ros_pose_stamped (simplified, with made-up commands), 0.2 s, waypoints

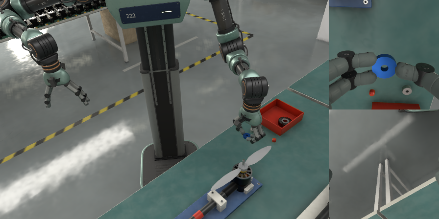R 321 -352 294, 0 0 -100, 0 100 0, 126, tips 0 -75 146, 12 74 147, -12 74 147. L 427 322 119, 0 0 -100, -83 -56 0, 20, tips 0 21 129, 12 -16 131, -12 -16 130. Base. Camera 1121 46 868, -77 -3 -64, 4 99 -10
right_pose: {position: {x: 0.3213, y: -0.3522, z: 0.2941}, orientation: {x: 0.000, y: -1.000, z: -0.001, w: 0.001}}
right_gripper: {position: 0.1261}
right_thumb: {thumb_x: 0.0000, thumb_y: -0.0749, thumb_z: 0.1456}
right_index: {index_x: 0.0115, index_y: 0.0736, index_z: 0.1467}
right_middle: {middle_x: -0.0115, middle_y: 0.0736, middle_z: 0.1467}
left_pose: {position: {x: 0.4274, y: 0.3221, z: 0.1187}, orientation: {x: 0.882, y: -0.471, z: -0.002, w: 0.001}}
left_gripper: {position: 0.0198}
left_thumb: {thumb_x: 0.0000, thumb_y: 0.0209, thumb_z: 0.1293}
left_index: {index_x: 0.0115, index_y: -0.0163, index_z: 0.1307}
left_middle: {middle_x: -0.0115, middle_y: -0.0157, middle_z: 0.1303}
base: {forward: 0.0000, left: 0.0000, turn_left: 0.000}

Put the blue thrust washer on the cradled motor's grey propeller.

right_pose: {position: {x: 0.3213, y: -0.3525, z: 0.2941}, orientation: {x: 0.000, y: -1.000, z: 0.000, w: 0.001}}
left_pose: {position: {x: 0.4696, y: 0.3061, z: 0.1430}, orientation: {x: 0.882, y: -0.471, z: -0.002, w: 0.001}}
left_gripper: {position: 0.0053}
left_thumb: {thumb_x: 0.0000, thumb_y: 0.0171, thumb_z: 0.1280}
left_index: {index_x: 0.0115, index_y: -0.0128, index_z: 0.1286}
left_middle: {middle_x: -0.0115, middle_y: -0.0129, middle_z: 0.1291}
base: {forward: 0.0000, left: -0.0001, turn_left: 0.000}
